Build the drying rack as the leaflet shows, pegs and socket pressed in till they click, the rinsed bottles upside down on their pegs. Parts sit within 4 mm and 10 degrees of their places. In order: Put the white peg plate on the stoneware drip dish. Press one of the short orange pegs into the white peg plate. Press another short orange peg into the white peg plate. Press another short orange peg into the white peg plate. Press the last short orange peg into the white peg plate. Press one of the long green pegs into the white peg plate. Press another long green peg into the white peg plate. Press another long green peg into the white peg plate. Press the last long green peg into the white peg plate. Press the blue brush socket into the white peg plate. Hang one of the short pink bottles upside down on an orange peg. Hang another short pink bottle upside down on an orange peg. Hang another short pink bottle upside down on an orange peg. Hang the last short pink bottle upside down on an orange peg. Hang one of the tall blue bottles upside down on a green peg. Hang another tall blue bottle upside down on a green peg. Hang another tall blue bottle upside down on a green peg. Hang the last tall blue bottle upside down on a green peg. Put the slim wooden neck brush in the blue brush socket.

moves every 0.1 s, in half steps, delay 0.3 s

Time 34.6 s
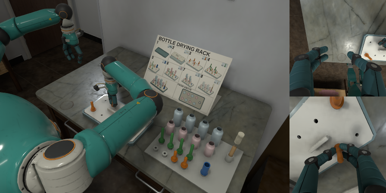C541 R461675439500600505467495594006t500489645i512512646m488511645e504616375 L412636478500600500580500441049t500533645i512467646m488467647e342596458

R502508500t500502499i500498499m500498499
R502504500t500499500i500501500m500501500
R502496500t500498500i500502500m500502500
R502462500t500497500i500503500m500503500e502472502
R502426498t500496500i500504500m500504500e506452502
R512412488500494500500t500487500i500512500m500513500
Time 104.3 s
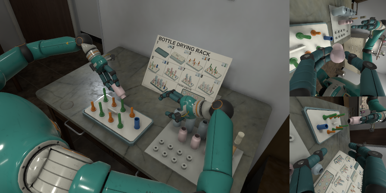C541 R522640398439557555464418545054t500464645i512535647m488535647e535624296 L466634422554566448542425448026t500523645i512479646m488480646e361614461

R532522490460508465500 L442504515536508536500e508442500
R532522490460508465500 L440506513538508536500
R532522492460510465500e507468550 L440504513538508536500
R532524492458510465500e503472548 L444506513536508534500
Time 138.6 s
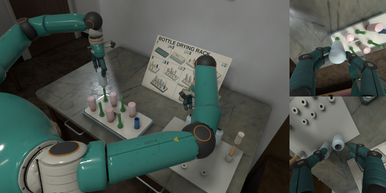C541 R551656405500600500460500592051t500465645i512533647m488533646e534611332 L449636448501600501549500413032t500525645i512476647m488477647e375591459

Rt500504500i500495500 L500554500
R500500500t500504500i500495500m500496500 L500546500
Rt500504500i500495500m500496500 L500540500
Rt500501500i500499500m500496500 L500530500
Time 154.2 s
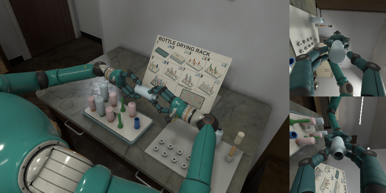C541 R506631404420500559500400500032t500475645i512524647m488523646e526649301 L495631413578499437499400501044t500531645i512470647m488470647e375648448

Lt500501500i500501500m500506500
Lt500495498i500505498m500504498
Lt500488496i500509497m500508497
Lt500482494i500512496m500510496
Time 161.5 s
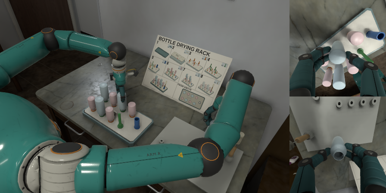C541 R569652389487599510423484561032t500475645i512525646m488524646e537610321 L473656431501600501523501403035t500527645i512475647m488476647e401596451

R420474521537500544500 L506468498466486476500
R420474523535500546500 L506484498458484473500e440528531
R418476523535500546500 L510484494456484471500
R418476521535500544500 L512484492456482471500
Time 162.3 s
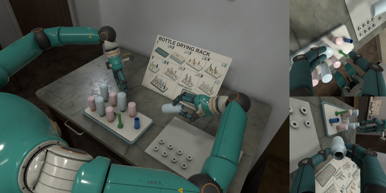C541 R531640398433554551457416533032t500475645i512525646m488524646e535627305 L477641427528590466533458415058t500538645i512463647m488463647e387600457

R424480519533500542500 L510488490456482471500
R454488513520500526500 L510488490456482471500
R484496504e492514500 L514488488456482471500
Re502496500 L514488488458484471500
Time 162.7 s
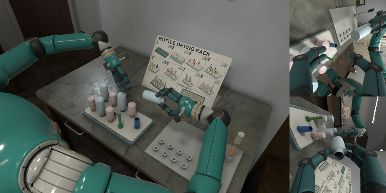C541 R510632403420510560492400506032t500475645i512525646m488524646e526648301 L481637424554562443528423443058t500538645i512463647m488463647e374616460

L514490486458484471500
L514490486456482471500
L512490486458484473500
L506492492474490482500
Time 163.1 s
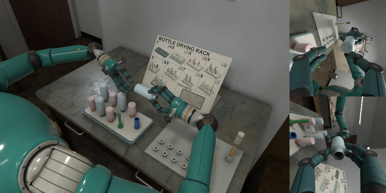C541 R506631404420500560500400500032t500475645i512525646m488524646e525650301 L484633422572527436514404475058t500538645i512463647m488463647e367633456

L502498498
hold
hold
hold
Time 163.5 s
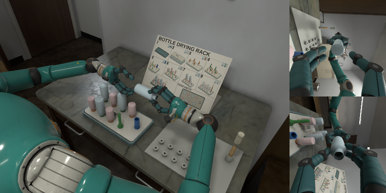C541 R506631404420500560500400500032t500475645i512525646m488524646e525650301 L487630420580500440500400500058t500538645i512463647m488463647e365646451

hold
L518500486498504498500t500495500i500505500m500505500
L534500472498508498500
L538502470t500495500i500505500m500505500
L532500474500502500500t500495500i500505500m500505500
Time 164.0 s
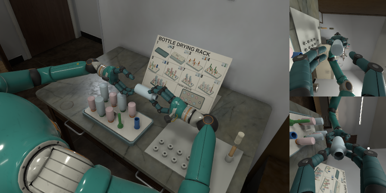C541 R506631404420500560500400500032t500475645i512525646m488524646e525650301 L488630419580499439499400501057t500537645i512464647m488464647e367647450

R500500500 L518500486t500495500i500505500m500505500
Lt500495500i500506500m500505500
L500500500t500495500i500506500m500505500
Lt500495500i500506500m500505500
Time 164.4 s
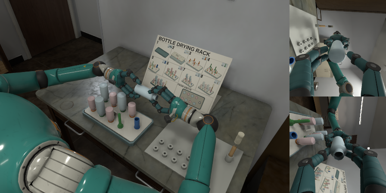C541 R506631404420500560500400500032t500475645i512525646m488524646e525650301 L495630413578498437499400501044t500531645i512470647m488470647e375647449

Lt500495500i500506500m500505500
Lt500501500i500501500m500505500
Lt500495499i500505499m500504499
Lt500488497i500509497m500507498
Rt500511497i500492498m500491498 L500500500t500483495i500513496m500510497
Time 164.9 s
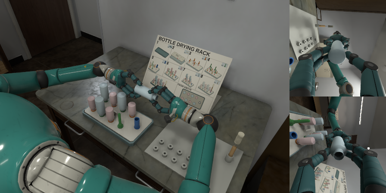C541 R506631404420500560500400500032t500475645i512525646m488524646e525650301 L495630413578499437499400501035t500527646i512475647m488475647e375647449

R500502500t500504499i500497499m500497499 L500502500m500511497
R500504500t500499500i500501500m500501500 L500504500t500484494i500514496m500512496
R500504500t500498500i500502500m500502500 L500504500
R504504496 L498504502502500502500
R524502482 L484500504510500512500
R546500465500500498500 L472496504518500524500
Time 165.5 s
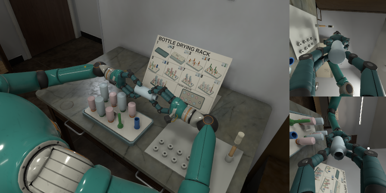C541 R506631404420500560500400500034t500474645i512526646m488525647e525650301 L495631413578498437499400501032t500525645i512476647m488476647e375647448

R561498459492500488500e520460480 L470492496526500534500e479382552
R571498459482500476500m500501500e532434484 L474492488531500542500e493356546
R577496459474498466500t500499500e534418494 L478492488533500544500e508354530
R582496461468500462500e534414502 L478494488535500544500e520368514
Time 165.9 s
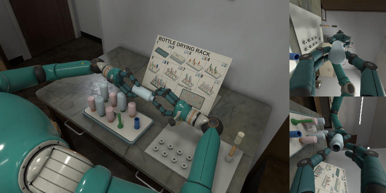C541 R513632399420502560498400501037t500472645i512527646m488526647e527646298 L491631414577514438511401491032t500525645i512476647m488476646e370632456

R584496463465500458500e530412508 L478494486535500546500
R582498463465500456500 L480494484535498546500
R584496463465500456500 L480492484535498544500
R582500463465500456500 L480494484535498544500
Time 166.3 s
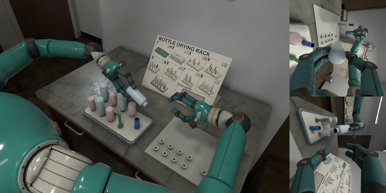C541 R529632392424530557476405518038t500472645i512527646m488527647e533632297 L486631411568549445539413470032t500525645i512476647m488476646e372609460

R582500463465500456500 L482496484535498546500
R582500465465500456500 L482496482535500546500
R580502465465500456500 L482498482535500546500
R580502465465500456500e502448530 L482498482533500544500e571442443
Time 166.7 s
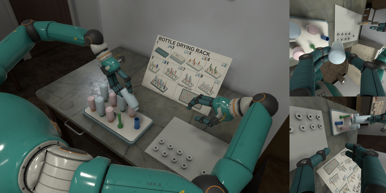C541 R551633382443570543444429543038t500471645i512527646m488527647e537613304 L479631408543584467567446450032t500525645i512476647m488476646e386584455

R580502465465500456500e500450526 L482506484531498540500
R580502467465500456500e498462528 L486514486526498532500
R576510469467500458500 L492512492514500518500
R566514475472500462500 L498504498504500506500
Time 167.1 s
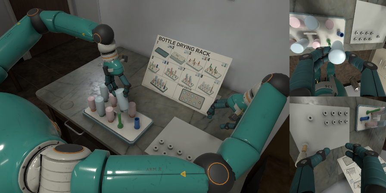C541 R570633374470593522427463557038t500471645i512527646m488527647e538603310 L475631405512599490579485441032t500525645i512476647m488476646e402572444

R538510488482500476500
R512504498
hold
R500502502
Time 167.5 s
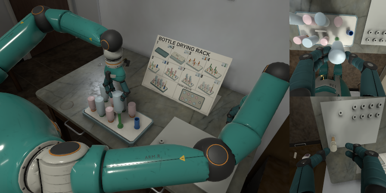C541 R585635367496600503422495562038t500471645i512527646m488527647e537599314 L473633404500600500581500441032t500525645i512476647m488476646e406571440

R500506502t500504500i500496500m500496500 L500502500
R500528502t500505500m500495500 L498514500502500502500t500487496i500512496m500511497
R502554500t500505500i500496500m500495500 L498528498504500502500t500488497i500511497m500510498
R502566500t500505500i500496500m500495500 L500542498m500509498
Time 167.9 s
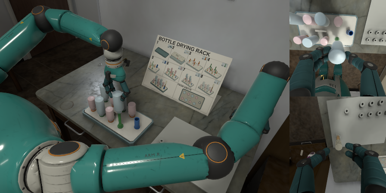C541 R587635367500600500422500563038t500471645i512527646m488527647e537599315 L473633404500600500581500441032t500525645i512476647m488476646e406571440

R500566500t500505500i500496500m500495500 L500552498t500489497i500510497
R500566500t500505500i500496500m500495500 L500558500m500508498
R500564500t500505500i500496500m500495500 L500556500
R500554498t500505500i500496500m500495500 L500550500t500489497i500509498
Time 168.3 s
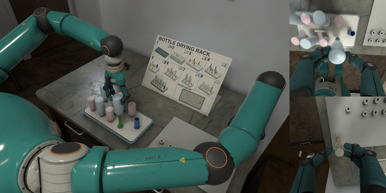C541 R587647367500600500422500562027t500478645i512522646m488521647e538605312 L473640404499600502581502441033t500525645i512476647m488476647e408575441

R500538498t500505500i500496500m500495500 L500542500
R500518500500500498500t500505500i500496500m500495500 L498536500
Rt500505500i500496500m500495500 L498528500
Rt500505500i500496500m500495500 L500516500
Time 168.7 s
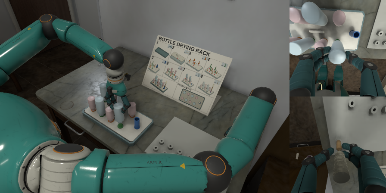C541 R587660367500600500422500562016t500484645i512517646m488516647e537610311 L473652404499600502581502441033t500526645i512476647m488476647e410581442

Rt500505500i500496500m500495500 Lt500490497
Rt500501499i500499500m500498499
Rt500504498i500497499m500496498
R500492500t500508496i500494497m500494497 Lt500492498i500507498m500506498
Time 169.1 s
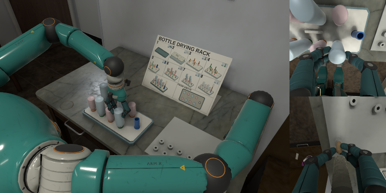C541 R587661367500600500422500562007t500488646i512514646m488512647e537611311 L472657404499600502581501441033t500525645i512476647m488476647e410583442

R500454500t500509496m500494497 Lt500497500i500502500m500502500
R492418504t500509496i500493497m500494497 Lt500501500i500499500m500499500
R462426516m500495498e500466492 Lt500502500i500498500m500498500
R430454531500502502500i500492497m500496499 L500494500t500503500i500497500m500497500
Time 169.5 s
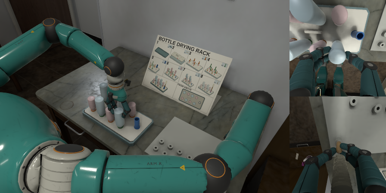C541 R587659367500600500422500562004t500489645i512513646m488509646e538609311 L472657404499600502581502441033t500526645i512476647m488476647e410583442

R412476537m500497499 L500466500t500504500i500496500m500496500
R405488541 L498436504t500511500i500488500m500489500
R403490541500502500500 L486426518t500515500i500484500m500484500e474456502
R401492541 L470432538m500487500
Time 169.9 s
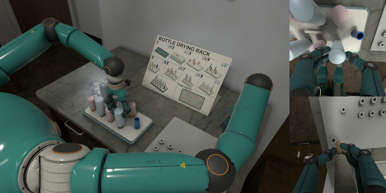C541 R579646370501600500422500563003t500490645i512513646m488508645e538604309 L472656404499600502581502441038t500528646i512473647m488473647e410583442

R401492541500502502500e500498514 L453456559i500493499
R401492543e500486520 L441482573
R401492543500502502500e500490528 L437496579
R401492541500502502500e499498540 L435498581
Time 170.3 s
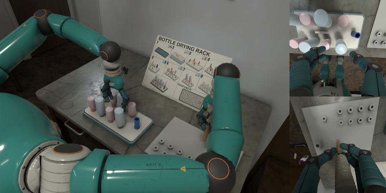C541 R557644378501600500423501564003t500490645i512513646m488508646e538605308 L469642408500600502581501441065t500541646i512460647m488460647e404574443

R405490541500502502500e497490544 L435496579
R403490541500502502500e497490546 L437496579
R401496541500502502500e495490552 L435498579
R403492541500502502500e491484556 L435494579
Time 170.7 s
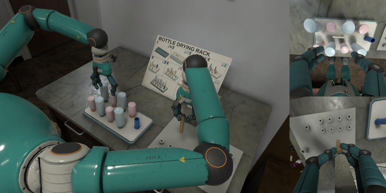C541 R532642388501600500424501565003t500490645i512513646m488508646e537602317 L454638427500600501581501441069t500544646i512457647m488457647e381574453

R403488541500502502500e487488562 L435492579
R401494539500502502500e483486566 L435496581
R408500537500502502500e481482562 L437496581
R422506533e481494556 L437496579
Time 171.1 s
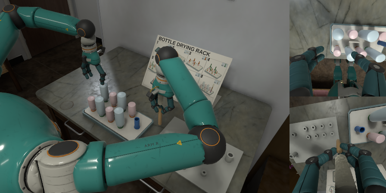C541 R513641395501600500425501566003t500490645i512513646m488508646e536600326 L442638442500600501580500441069t500544646i512457646m488457647e367575456

R454506519e488502532 L435496579500500502500
L435494579
R500500500 L435496577
L441496571
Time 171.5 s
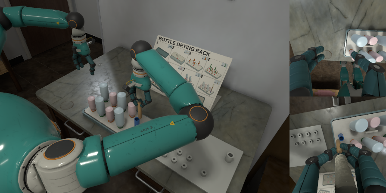C541 R492641404500600500426500567003t500490645i512513646m488508646e531598342 L425637462500600500580500441069t500544646i512457646m488457647e349578456

L463498546500500500500
R502500500500502500500i500491497m500498500
hold
R502500498500500500500
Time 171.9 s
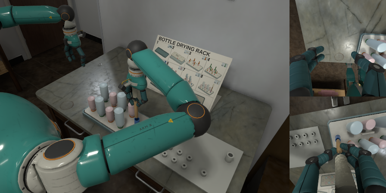C541 R491641404500600500426500567003t500490645i512513646m488508646e531598342 L413636477500600500580500441069t500544646i512457646m488457647e341579454

R500500500t500507497i500492497m500499499
Rt500505498i500493497
R502504500502500502500m500499500
R504510498506500504500
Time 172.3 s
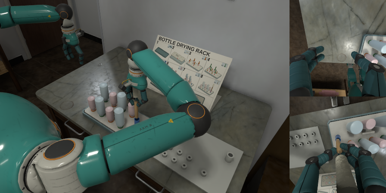C541 R492641404500600500426500568003t500490645i512513646m488508646e531598342 L412636479500600500580500440070t500544646i512457646m488457647e340579454

R506512498508500504500
hold
hold
hold
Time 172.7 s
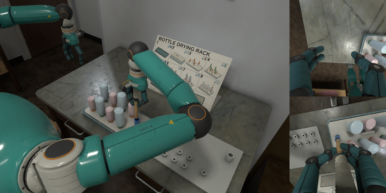C541 R492642404498600502426498568004t500490645i512513646m488508646e532599340 L412636479500600500580500440070t500544646i512457646m488457647e341579454

R498508500500500498500
R498520500
R500530502500500498500
R500536502500500498500
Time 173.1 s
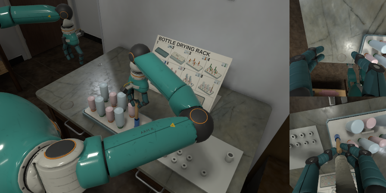C541 R492643404497600504426495567004t500490645i512513646m488508646e532600339 L412636479500600500580500440070t500544646i512457646m488457647e341579454

R500542500
R500542500
R500536500
R500526498
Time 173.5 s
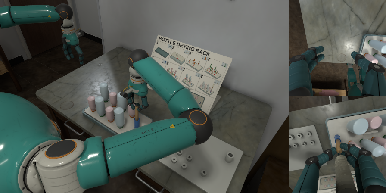C541 R492650404499600504426497567004t500490645i512513646m488508646e532604339 L412636479500600500580500440070t500544646i512457646m488457647e341579454

R500514500
hold
hold
Rt500505498i500494498
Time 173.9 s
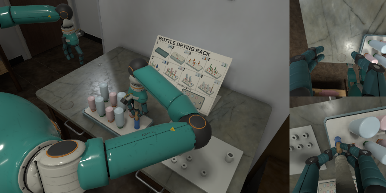C541 R492657404499600504426496567004t500490645i512513646m488508646e533607338 L412636479500600500580500440070t500544646i512457646m488457647e341579454

R502500500t500502500i500498500m500499500
R502498500t500499500i500501500m500501500
R500492500t500498500i500502500m500502500
R500468500t500497500i500503500m500504500
R500438500t500496500i500504500m500505500
R500414500t500487500i500513500m500516500
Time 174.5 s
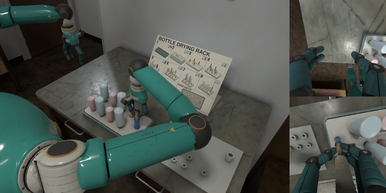C541 R492657404499600504426497567005t500489645i512515647m488509647e533606338 L412636479500600500580500440070t500544646i512457646m488457647e341579454

R500402500t500480500i500520500m500522500e494448508
R508398498t500474500i500525500m500527500e494442502
R522410492500498500500t500479500m500521500e496442490
R552452479498496500500i500509500e507458460 L500500500
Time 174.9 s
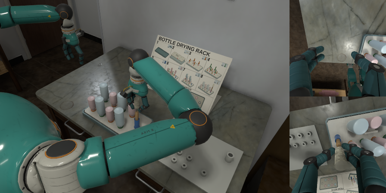C541 R492642404499600504426496567023t500480646i512523647m488518647e532598339 L412636479500600500580500440070t500544646i512457646m488457647e341579454

R582496467498494500500e515484440
R595518461498494500500
R595522461498494498500
R593524461498494498500
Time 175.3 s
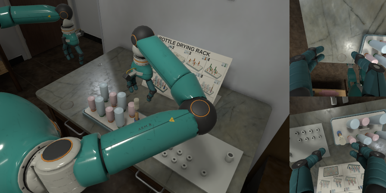C541 R501628401499600503425497566068t500457646i512543647m488542647e533589332 L412636479500600500580500440070t500544646i512457646m488457647e340580454

R593522461498494498500
R595524461496494498500
R590522463496494498500
R554514477
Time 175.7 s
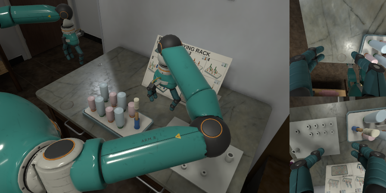C541 R522632392499600502422498562069t500456646i512543647m488543647e536592318 L412636479500600500580500440070t500544646i512457646m488457647e340579454

R516504492
R500500500
hold
hold
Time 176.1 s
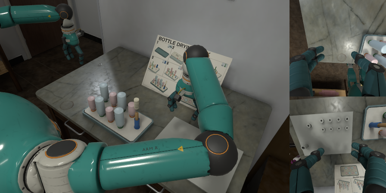C541 R537636386499600500420500560069t500456646i512543647m488543647e537593313 L412636479500600500580500440070t500544646i512457646m488457647e340579454

hold
hold
hold
hold
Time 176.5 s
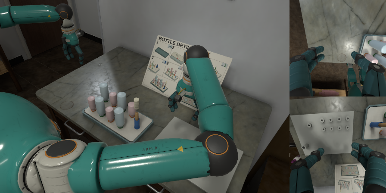C541 R537636386500600500420500560069t500456646i512543647m488543647e537593313 L412636479500600500580500440070t500544646i512457646m488457647e340579454

hold
hold
hold
hold
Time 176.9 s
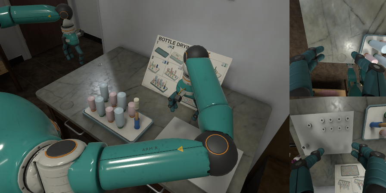C541 R537636386500600500420500560069t500456646i512543647m488543647e537593313 L412636479500600500580500440070t500544646i512457646m488457647e341579454

hold
